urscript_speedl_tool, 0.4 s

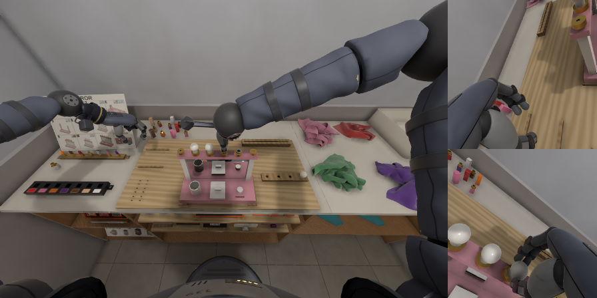R 0 389 364, 0 100 1, 3 -1 100, 22, tips 14 29 124, 24 65 125, 7 66 126, -10 43 56, -22 42 51. L -356 422 435, 0 100 1, -77 0 -64, 35, tips 16 -22 124, 23 -72 125, 6 -72 125, -10 -40 66, -21 -39 59. Base. Head 0 48. Camera 1456, 0 74 67, 100 0 0

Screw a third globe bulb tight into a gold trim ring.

speedl(in_tool([-0.001, 0.001, 0.000, -0.01, 0.01, 1.43]), a=5) # right
rq_move(238) # right
set_thumb([0.004, 0.009, -0.004]) # right
set_index([-0.002, -0.004, -0.003]) # right
set_middle([-0.001, -0.003, -0.002]) # right
set_ring([0.000, 0.000, 0.000]) # right
set_little([0.000, 0.000, 0.000]) # right
speedl(in_tool([0.000, 0.000, 0.000, 0.00, 0.00, 0.00]), a=5) # left
rq_move(162) # left
set_thumb([0.000, 0.000, 0.000]) # left
set_index([0.000, 0.000, 0.000]) # left
set_middle([0.000, 0.000, 0.000]) # left
set_ring([0.000, 0.000, 0.000]) # left
set_little([0.000, 0.000, 0.000]) # left
set_base([0.000, 0.000, 0.000])
set_head([0.00, 0.00])
